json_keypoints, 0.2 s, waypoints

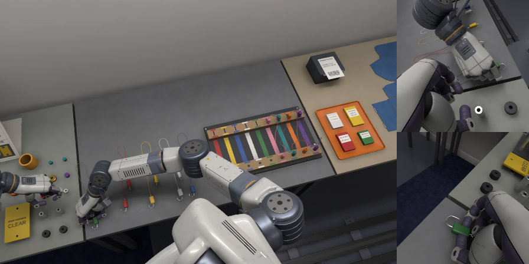R 412 241 795, -34 1 -94, 4 100 0, 3, tips 18 33 105, 19 60 107, 7 43 70, -10 40 62, -21 40 55. L 510 333 905, -31 5 -95, 6 100 3, 9, tips 17 -30 107, 17 -65 108, 6 -43 74, -10 -40 66, -22 -40 59. Base. Camera 43 20 1936, 39 -23 -89, -49 -87 0
{"right": {"points": [452.4, 239.2, 908.2, 411.1, 228.8, 795.4, 412.1, 252.3, 795.3], "thumb": [18.1, 33.2, 105.4], "index": [18.6, 59.9, 107.2], "middle": [6.7, 43.5, 69.6], "ring": [-9.6, 40.2, 61.6], "little": [-20.9, 40.0, 55.4]}, "left": {"points": [547.0, 326.8, 1019.4, 511.1, 347.1, 905.8, 509.3, 317.9, 904.9], "thumb": [17.2, -29.7, 106.5], "index": [17.5, -64.9, 107.9], "middle": [6.5, -43.0, 73.7], "ring": [-9.7, -40.2, 65.7], "little": [-21.5, -39.5, 59.3]}, "base": [0.0, 0.0, 0.000]}

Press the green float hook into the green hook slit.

{"right": {"points": [452.3, 239.4, 908.0, 411.1, 229.9, 795.2, 412.0, 251.4, 795.1], "thumb": [18.1, 33.9, 105.1], "index": [18.9, 56.9, 106.3], "middle": [6.7, 43.5, 66.7], "ring": [-9.6, 40.7, 59.1], "little": [-20.9, 40.3, 53.4]}, "left": {"points": [547.1, 327.0, 1019.3, 511.2, 347.3, 905.7, 509.4, 317.9, 904.8], "thumb": [17.2, -29.7, 106.6], "index": [16.8, -65.2, 107.8], "middle": [6.5, -43.1, 73.9], "ring": [-9.7, -39.5, 65.6], "little": [-21.7, -39.7, 58.9]}}
